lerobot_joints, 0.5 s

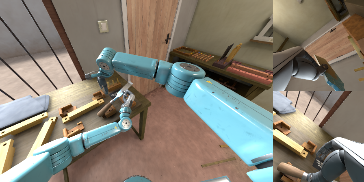R joints 94 -3 -83 64 66 -68 45, 565 113 224, -11 4 -99, 90 44 -8, 53, tips 15 13 124, 21 81 125, 4 81 125. L joints 49 9 -82 78 -68 -65 36, 602 8 157, 90 44 4, -40 84 -38, 0, tips 36 -52 119, 18 -45 122, 7 -45 63. Torso joints 316. Base. Head -9 43. Camera 148 -12 577, 72 -11 -68, -15 -99 0
{"right_j1.pos": 94.0, "right_j2.pos": -2.8, "right_j3.pos": -83.0, "right_j4.pos": 64.1, "right_j5.pos": 65.8, "right_j6.pos": -67.9, "right_j7.pos": 45.2, "right_grip.pos": 56, "right_thumb_x.pos": 14.8, "right_thumb_y.pos": 13.0, "right_thumb_z.pos": 124.4, "right_index_x.pos": 21.0, "right_index_y.pos": 81.4, "right_index_z.pos": 125.2, "right_middle_x.pos": 3.7, "right_middle_y.pos": 81.3, "right_middle_z.pos": 124.8, "left_j1.pos": 49.2, "left_j2.pos": 9.1, "left_j3.pos": -82.0, "left_j4.pos": 77.5, "left_j5.pos": -68.4, "left_j6.pos": -65.1, "left_j7.pos": 36.0, "left_grip.pos": 0, "left_thumb_x.pos": 35.9, "left_thumb_y.pos": -51.6, "left_thumb_z.pos": 118.6, "left_index_x.pos": 17.8, "left_index_y.pos": -45.4, "left_index_z.pos": 121.9, "left_middle_x.pos": 6.8, "left_middle_y.pos": -45.1, "left_middle_z.pos": 63.1, "t1.pos": 315.7, "forward.pos": 0.0, "left.pos": 0.0, "turn_left.pos": 0.0, "pan.pos": -8.6, "tilt.pos": 42.9}

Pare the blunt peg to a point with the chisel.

{"right_j1.pos": 88.4, "right_j2.pos": -6.2, "right_j3.pos": -87.5, "right_j4.pos": 59.3, "right_j5.pos": 64.2, "right_j6.pos": -61.2, "right_j7.pos": 47.4, "right_grip.pos": 56, "right_thumb_x.pos": 15.0, "right_thumb_y.pos": 12.6, "right_thumb_z.pos": 124.4, "right_index_x.pos": 20.9, "right_index_y.pos": 81.6, "right_index_z.pos": 125.2, "right_middle_x.pos": 3.7, "right_middle_y.pos": 81.4, "right_middle_z.pos": 124.7, "left_j1.pos": 49.0, "left_j2.pos": 5.7, "left_j3.pos": -83.6, "left_j4.pos": 70.9, "left_j5.pos": -75.1, "left_j6.pos": -70.0, "left_j7.pos": 38.1, "left_grip.pos": 0, "left_thumb_x.pos": 18.9, "left_thumb_y.pos": -61.0, "left_thumb_z.pos": 115.1, "left_index_x.pos": 20.1, "left_index_y.pos": -35.5, "left_index_z.pos": 117.0, "left_middle_x.pos": 6.8, "left_middle_y.pos": -45.2, "left_middle_z.pos": 63.0, "t1.pos": 314.4, "forward.pos": 0.1, "left.pos": 0.1, "turn_left.pos": 0.0, "pan.pos": -8.7, "tilt.pos": 42.9}
